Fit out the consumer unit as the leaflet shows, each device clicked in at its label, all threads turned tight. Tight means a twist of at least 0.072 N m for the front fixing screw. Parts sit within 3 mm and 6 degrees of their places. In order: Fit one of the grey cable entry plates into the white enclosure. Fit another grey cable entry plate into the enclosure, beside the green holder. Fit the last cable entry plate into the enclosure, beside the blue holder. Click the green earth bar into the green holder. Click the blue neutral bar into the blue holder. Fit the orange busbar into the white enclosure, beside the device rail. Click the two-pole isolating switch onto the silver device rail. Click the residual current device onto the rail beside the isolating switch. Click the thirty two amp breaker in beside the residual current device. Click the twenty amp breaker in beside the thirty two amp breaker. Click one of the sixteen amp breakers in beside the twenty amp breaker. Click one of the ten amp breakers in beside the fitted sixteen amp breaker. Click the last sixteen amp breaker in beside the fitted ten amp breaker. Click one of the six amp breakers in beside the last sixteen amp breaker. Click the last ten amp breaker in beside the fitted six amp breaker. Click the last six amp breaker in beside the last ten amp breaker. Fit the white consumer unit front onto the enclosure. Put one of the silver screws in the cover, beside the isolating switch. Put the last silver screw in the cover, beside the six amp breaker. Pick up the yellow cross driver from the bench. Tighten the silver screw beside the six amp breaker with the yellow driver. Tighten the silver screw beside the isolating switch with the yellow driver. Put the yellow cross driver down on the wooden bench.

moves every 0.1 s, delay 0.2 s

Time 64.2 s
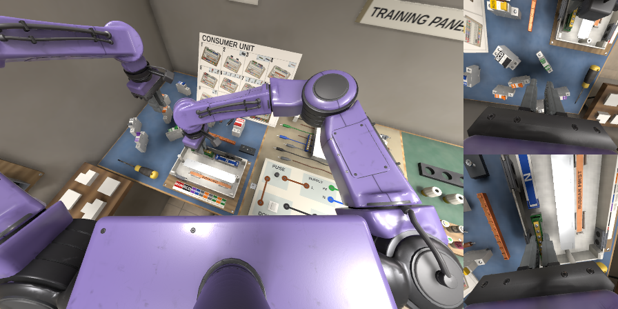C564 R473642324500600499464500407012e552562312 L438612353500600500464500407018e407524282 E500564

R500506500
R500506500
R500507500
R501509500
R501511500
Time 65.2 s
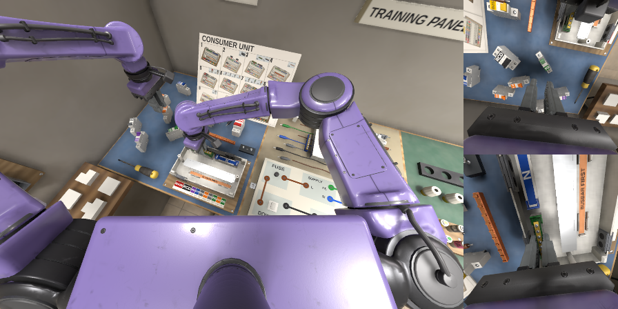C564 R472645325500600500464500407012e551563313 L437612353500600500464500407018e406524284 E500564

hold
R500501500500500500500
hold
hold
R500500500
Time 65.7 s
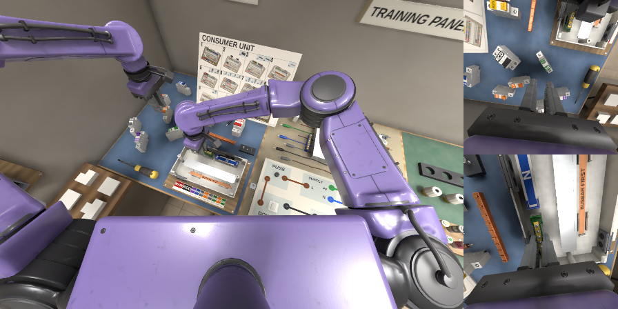C564 R473644325500600500464500407012e551562312 L438612353500600500464500407018e407524283 E500564

R500499500
hold
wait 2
R500499500500500500510
R500499500500500500506
hold
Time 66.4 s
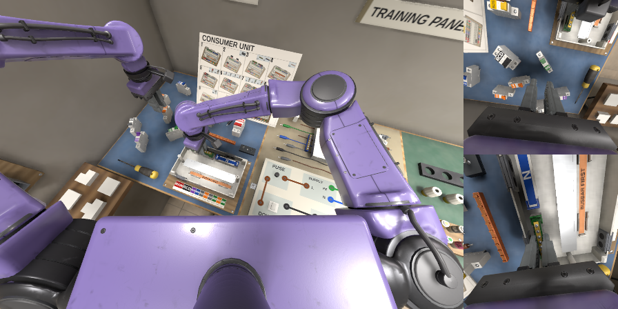C564 R473644324500600500464500407013e551562312 L438612353500600500464500407018e407524282 E500564

hold
R500493500
R500482499
R501466499e506482498
R503452500500501500500e508476497
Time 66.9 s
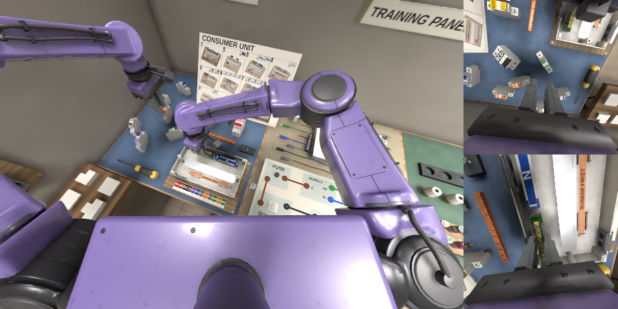C564 R473643324500600500464500407018e552561311 L438612353500600500464500407018e407524282 E500564

R514449502500505500500e519473497
R533457504500513500500e534470496
R552472506500521500500e549472495
R565486507499526500500e558477493
R571495507499528499503e561482490
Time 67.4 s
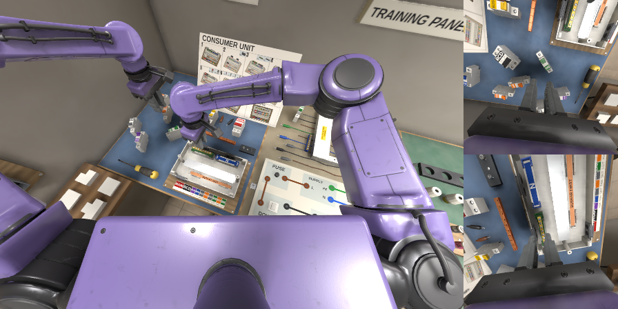C564 R479626325500600500457500410018e562550310 L438612353500600500464500407018e407524283 E500564

R572499507499528499500e561487487
R572500507499529499500e560489483
R571500508500529499500e559491479
R572501508500529499500e557494475
R572501508500529499500e555497472
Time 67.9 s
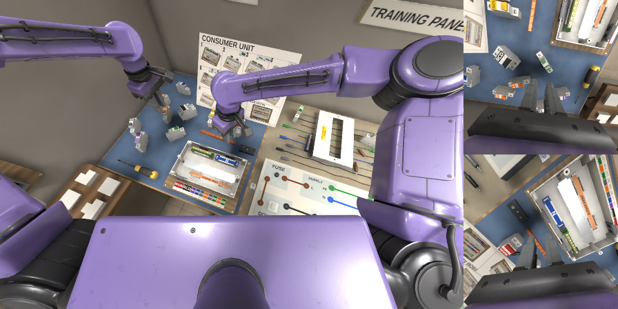C564 R507623328500600500426500433021e587544304 L438612353500600500464500407018e407524282 E500564

R572501507499529500500e553499469
R572500508499529500500e552502466
R572501508499529499503e548504465
R572501508500529499500e545508463
R572501507500529499500e541510462
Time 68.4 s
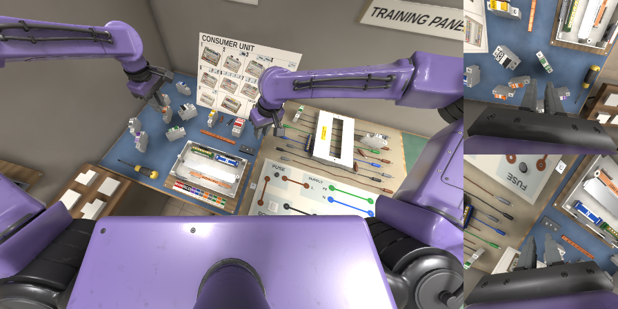C564 R536623331499600500405499468021e609544292 L438612353500600500464500407018e407524282 E500564

R572501507500529499500e538513461
R573501507499529499500e534515462
R572502508499529499500e530517463
R569508508500528499500
R564519507500525499500
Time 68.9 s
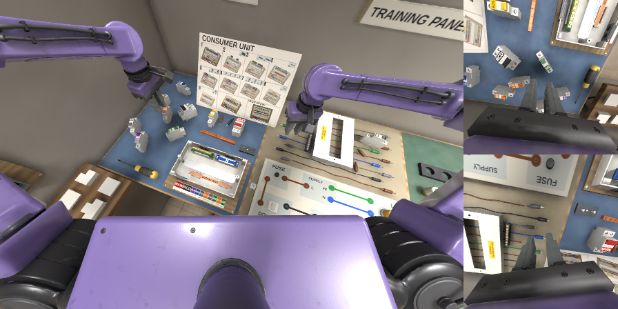C564 R565623335499600500400499509024e625549276 L438612353500600500464500407018e407524283 E500564

R552532505500520499500
R536545503499514499500
R520548502500508499500
R509542501
R503528500e500510505
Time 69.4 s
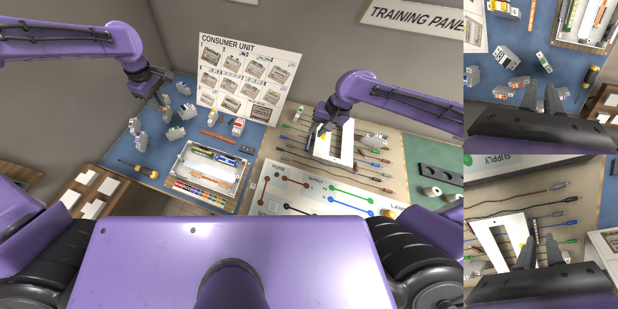C564 R587633337500600500407500538024e630556269 L437612353500600500464500407018e406524283 E500564

R501515499
R500505499500500500500
hold
hold
hold
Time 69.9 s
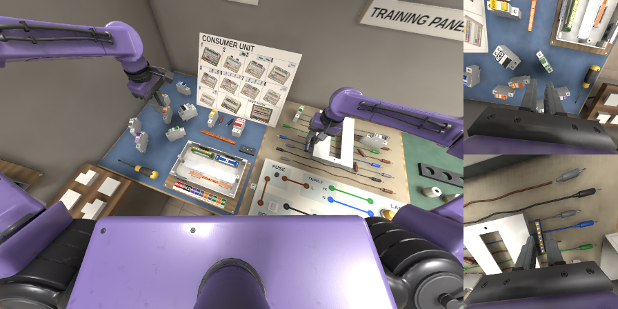C564 R588643337500600500408500539024e630559270 L438612353500600500464500407018e407524283 E500564

R499508500500501500500
R499516500
R500524500
R500525500
R500522500
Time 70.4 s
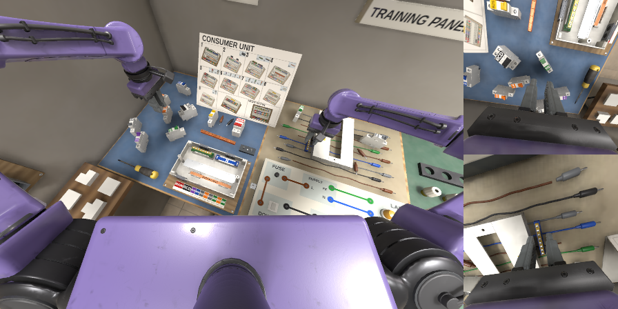C564 R588647337500600500408500540024e629559272 L438612353500600500464500407018e407524283 E500564

R500518500
R500512499
hold
hold
hold
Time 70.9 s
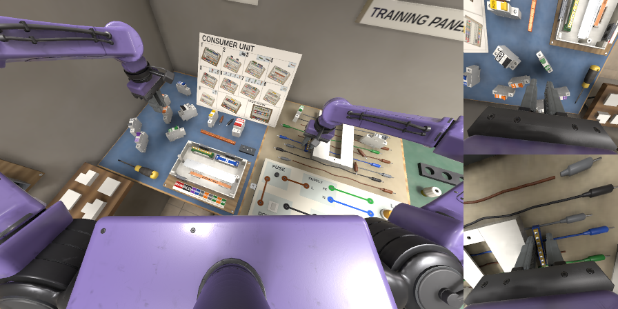C564 R588654337500600500408500540024e628561274 L438612353500600500464500407018e407524282 E500564

R500500500500500500476
hold
hold
hold
hold
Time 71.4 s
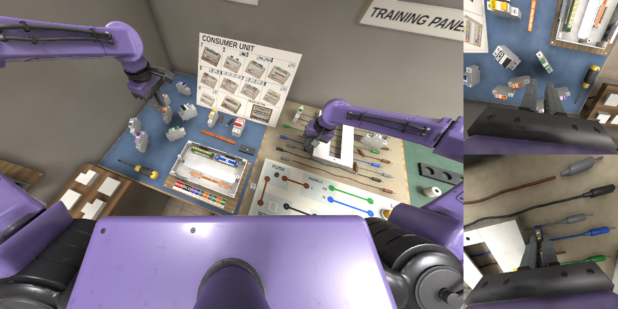C564 R588654337500600500408500540012e628561274 L438612353500600500464500407018e407524283 E500564

hold
R500487500
R500474500
R499455500e506493485
R498443499500498500500
R492437498500489500500
R486440497500479500500
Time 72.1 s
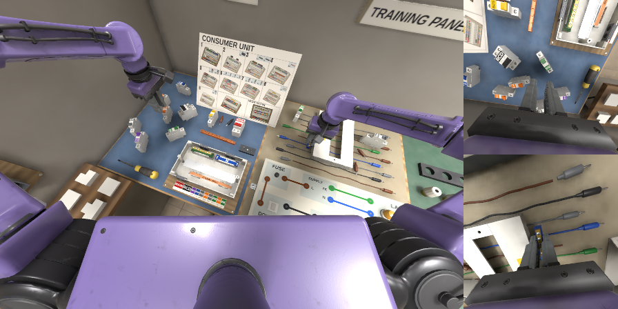C564 R588643337500600500408500540012e630559270 L438612353500600500464500407018e407524282 E500564

R477457495500467500500
R471475494499458500500
R468490493499453500500e494497512
R467497492499451500500
R467500492500451500500
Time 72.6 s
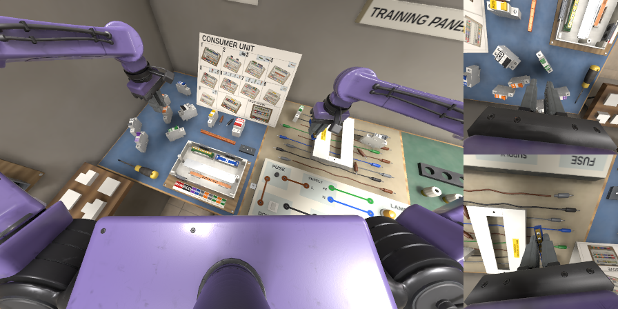C564 R579626335500600500400500496012e629554270 L438612353500600500464500407018e407524283 E500564

R467500492500451500500
R467500492500451500500
R466500492500451501500
R466500492500451501500e489499517
R467500492500451501500e489501517
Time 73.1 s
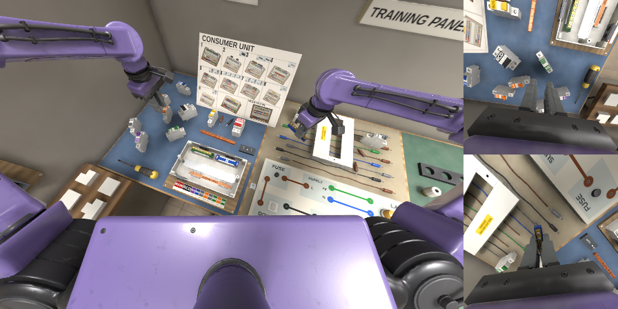C564 R565626332500600500426500433012e625553276 L438612353500600500464500407018e407524283 E500564

R467500492500451500500e489503518
R467500492500451500500
R466499492501451500500
R466499493500451501500
R467500492500451501500e484502519
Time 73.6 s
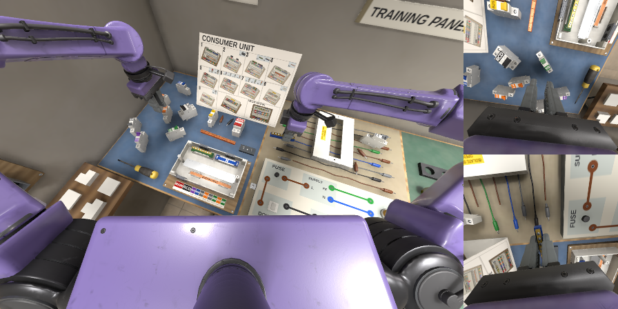C564 R552626329501600500487500401012e620553284 L438612353500600500464500407018e407524282 E500564

R467500492500451500500e484505520
R467500492500451500500e483507520
R467500492500451500500
R467500493500451501500
R467499493500451501500
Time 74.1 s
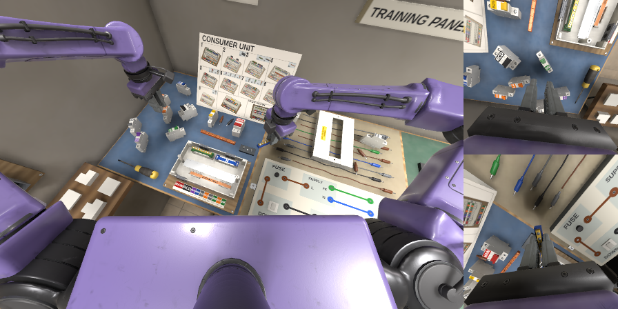C564 R538626326501600500555500416012e613554292 L438612353500600500464500407018e407524282 E500564

R467499493500451501500e479509519
R467500492500450500500e479511519
R467500492500450500500e477512519
R467500492500451500500e476512518
R467500492500451501500
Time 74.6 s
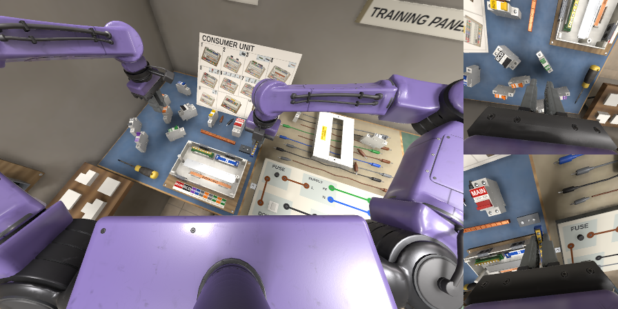C564 R524626323500600500596499472012e604557300 L438612353500600500464500407018e407524282 E500564

R466500492500451501500
R467500492500451501500
R467500492500451500500e473513514
R467500492500451500500e473515513
R467500492500451500500e472517512
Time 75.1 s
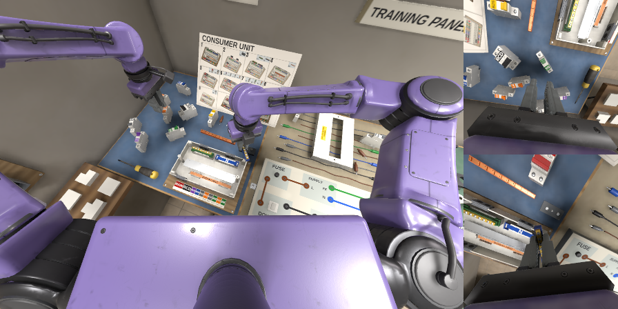C564 R511626319500600500591500541012e593561307 L438612353500600500464500407018e407524282 E500564

R468505493500453501500e471520511
R470512493500456501500e473525510
R476525494500464501500
R483535495500474500500
R491537497501485500500
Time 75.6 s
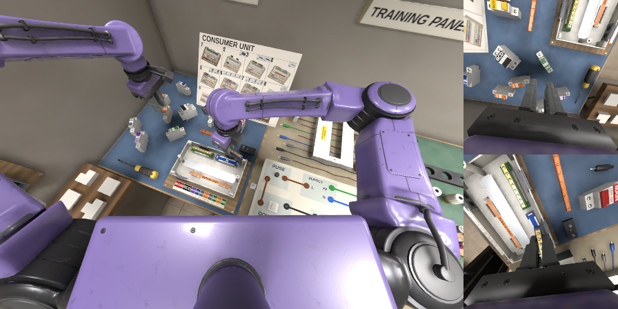C564 R498630317500600500548500588012e581571312 L438613353500600500464500407018e407524283 E500564

R496531499
R499519500
hold
hold
hold
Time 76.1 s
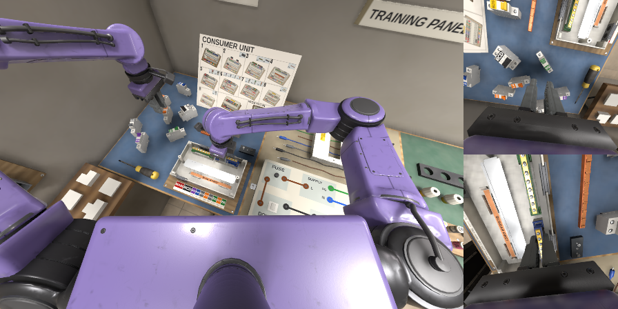C564 R495642316500600501535499594012e579579312 L438613353500600500464500407018e407524283 E500564

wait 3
R500501500
R500503499499500500500
R500506499
R500507499
R500507500
R500507500
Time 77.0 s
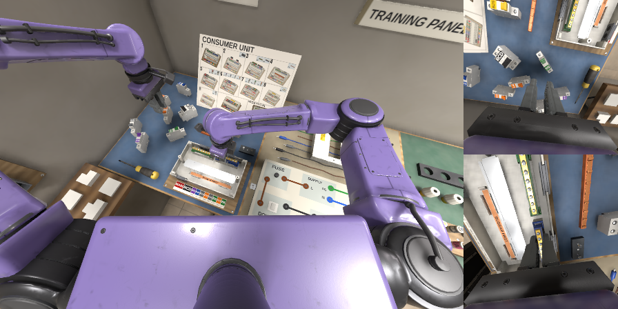C564 R495643316500600500536500593012e579580312 L438613353500600500464500407018e407524283 E500564

R500507500
R500507500
R500506500500500501500
R500508500
R500510500
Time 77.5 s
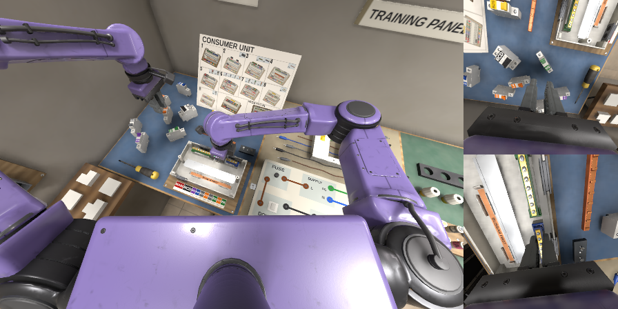C564 R495646316500600500535500593012e578581312 L438613353500600500464500407018e407524283 E500564

R500512500
R500514499
R500516499
R500500501500500500500
R500500500
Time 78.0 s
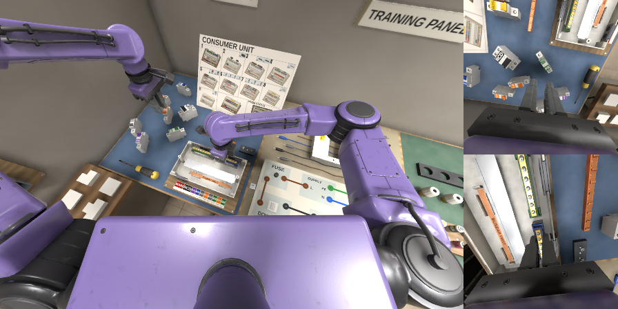C564 R495646317500600500535500593012e578581312 L437613353500600500464500407018e406524284 E500564

hold
hold
hold
hold
R500499500
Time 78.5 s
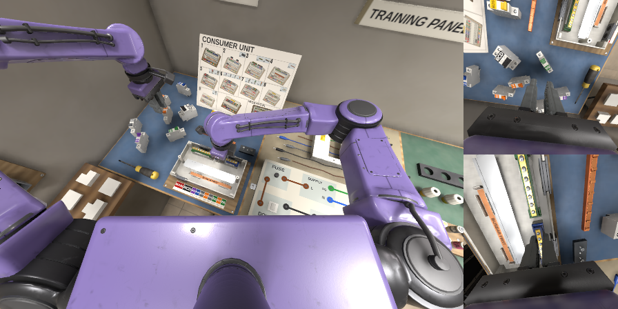C564 R495646316500600500536500593012e578580312 L438613353500600500464500407018e407524283 E500564

R500498499
hold
hold
hold
R500500499500500500500
hold
hold
hold
R500500500
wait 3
R500500500500500500510 L489500500
R500498500500500500506 L477500500
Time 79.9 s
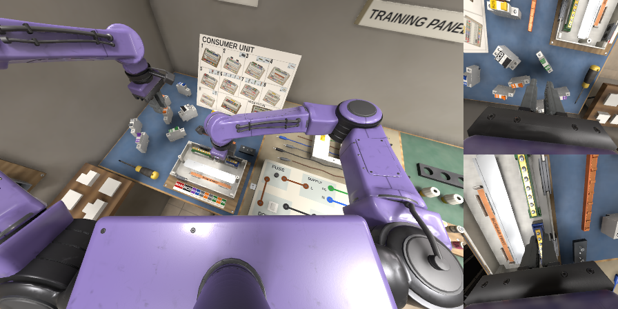C564 R495646316500600500536500593014e579580312 L438613353500600500464500407018e407524283 E500564

R500487500 L463500500
R500474500 L458500500e479508488
R500458501499500500500 L461500499e480508490
R499449506499501500500 L470500499
R495452524e492475502 L482500499
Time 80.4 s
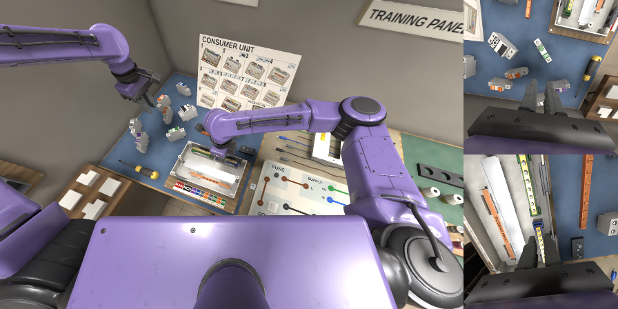C564 R495639316500600500535500594018e579576312 L425613353500600500464500407018e400526279 E500564

R490463545500503500505e484484503 Le497502498
R486482563500503500500e474496504
R484499571500504500500e469507504
R485518564500503500500e468516503
R488535551500503500500e472526501
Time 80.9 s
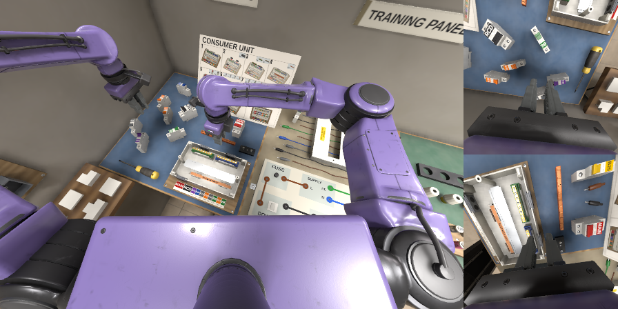C564 R491626334500600499539501592023e573570313 L420613353500600500464500407018e398527278 E500564

R493548532e478530500
R497552517e488530498
R499547506e495527497
R500536502 L500500500
R500521500
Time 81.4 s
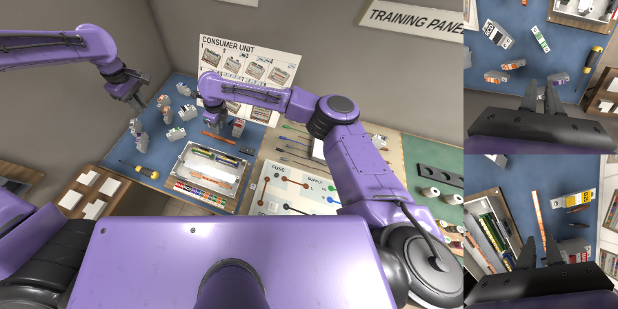C564 R488642348500600498541501591023e564580313 L420613353500600500464500407018e398527278 E500564

R500510500
hold
hold
hold
R500507499501499500500
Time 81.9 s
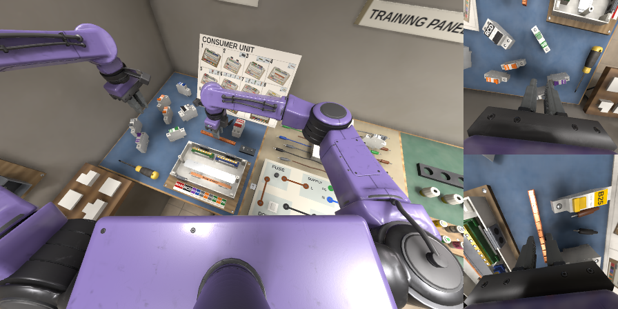C564 R488648348500600499541501591023e564583313 L420613353500600500464500407018e398527278 E500564

R501514499
R501518499
R501516500500499500500
R500510500
hold
hold
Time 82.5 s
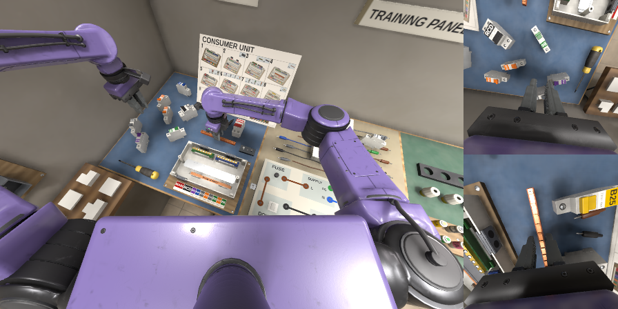C564 R488653348500600500540500592023e564586312 L420613353500600500464500407018e398527278 E500564

hold
R501500500500500500477
hold
hold
R500500500
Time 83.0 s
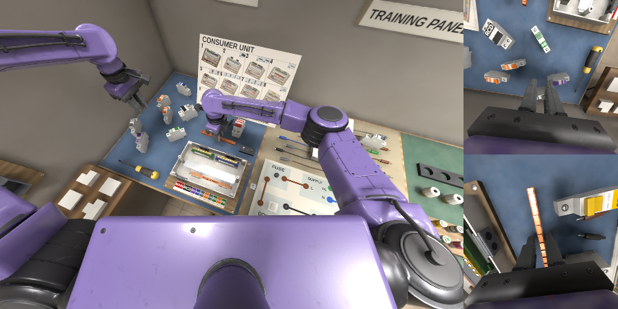C564 R488654348500600500540500592011e564586312 L420613353500600500464500407018e398527278 E500564

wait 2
R500489500
R500476500e502490502
R500458500e505480503
R500445497e504473504
R498439485e508468503
R496440471
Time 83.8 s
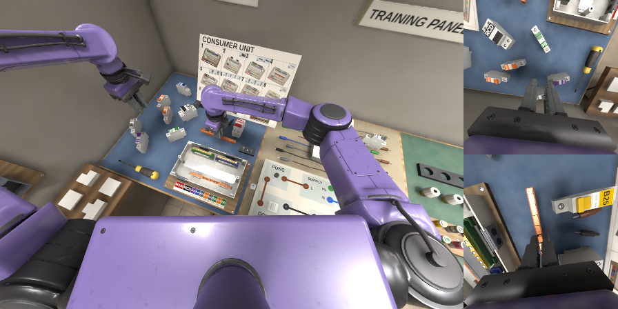C564 R488643347500600500540500592011e565581313 L420613353500600500464500407018e398527278 E500564

R494455452500499500500
R492472437e508477500
R492488427499498499500e506483499
R491497423499498499500e500489500
R491502423499498499500e495492500
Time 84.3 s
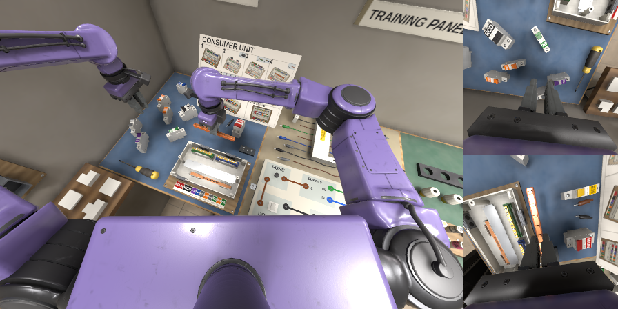C564 R486626332499600501539499592011e569569313 L420613353500600500464500407018e398527278 E500564

R491508426499498500500
R492521436499498500500
R494533450
R496543467e489523500 Le500501500
R498546482e494529500
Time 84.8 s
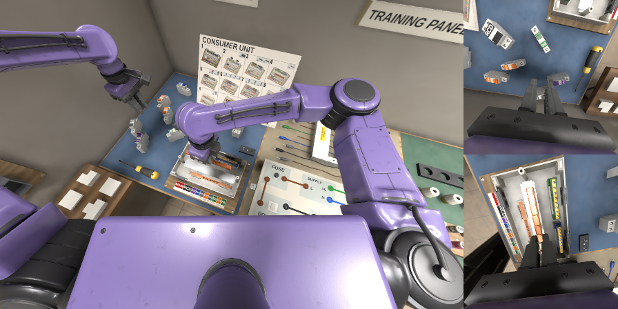C564 R483629303500600501536499593011e565568314 L420614353500600500464500407018e398527278 E500564

R499540492
R500531498
R500518499
hold
hold
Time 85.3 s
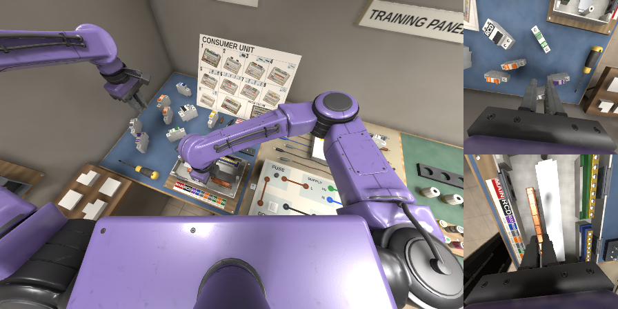C564 R482646296500600500536500593011e563577313 L420613353500600500464500407018e398527278 E500564

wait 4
R500501500
R501503500
R501506500
R501507500
R501507500
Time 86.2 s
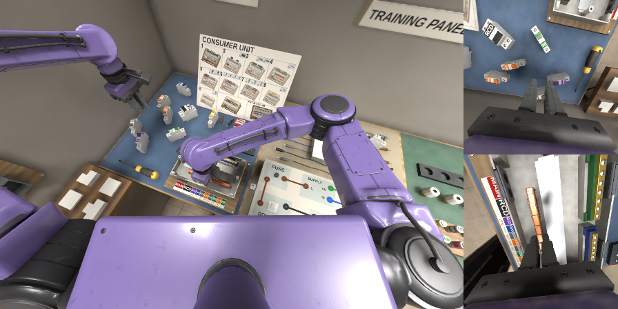C564 R482647296500600500536500593011e563578313 L420613353500600500464500407018e398527278 E500564

R501508500
R501508500
R500500500500500500500
R500499500500500499500
hold
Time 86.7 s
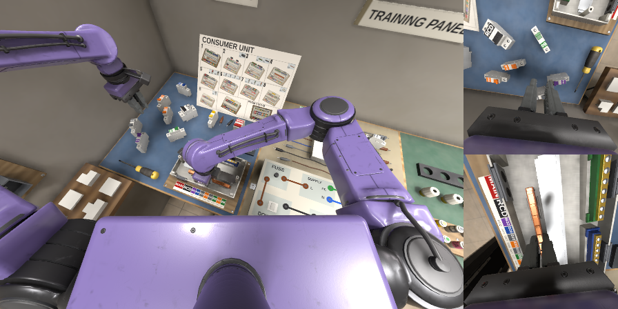C564 R482649297499600501536500593011e563579313 L420613353500600500464500407018e398527279 E500564

hold
hold
hold
R501497500499500499500
R501495500
R500495500
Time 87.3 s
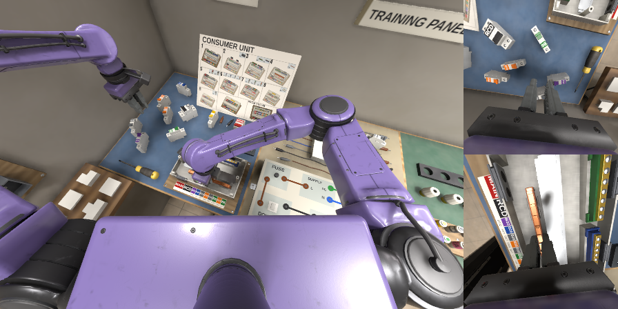C564 R482649296499600501536500593011e563578313 L420613353500600500464500407018e398527278 E500564

R500497500
hold
hold
hold
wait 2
R500501500
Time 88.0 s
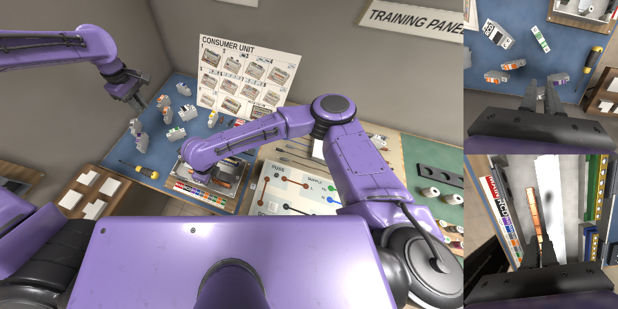C564 R482648296500600500536500593011e563577313 L420613353500600500464500407018e398527278 E500564

R500502500
R500504500500500501500
R500505500
R500506500
R500505500
R501505500
R500500500500500500500
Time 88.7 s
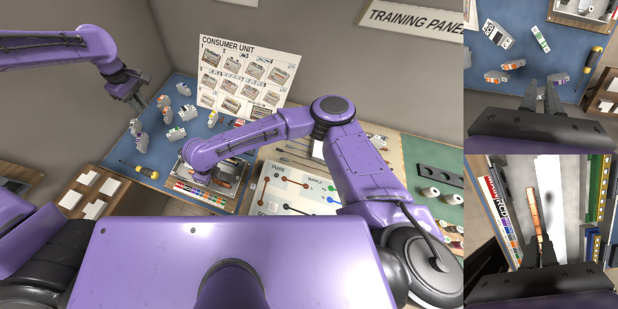C564 R482649297498600500536500593011e563579313 L420613353500600500464500407018e398527278 E500564

hold
hold
hold
hold
hold
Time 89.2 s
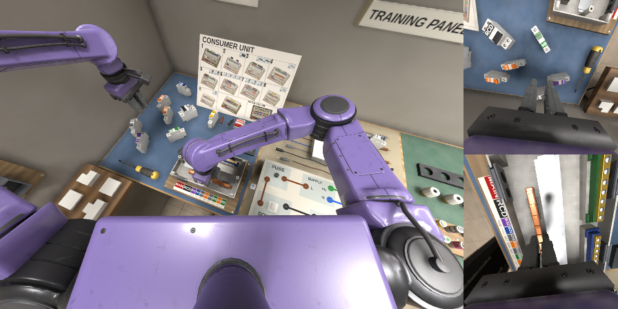C564 R482649297498600500536500593011e563578313 L420613353500600500464500407018e398527278 E500564

R502497499500500498500
R503495499499499497500
R504494498499499495500
R503496498499500495500
R502498498499500496500
hold
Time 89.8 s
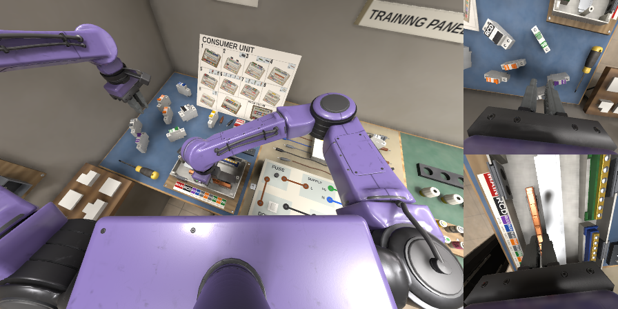C564 R483648296503600499535500594011e562576313 L420613353500600500464500407018e398527278 E500564

hold
hold
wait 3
R500501500
R500502501
R500504501500501501500
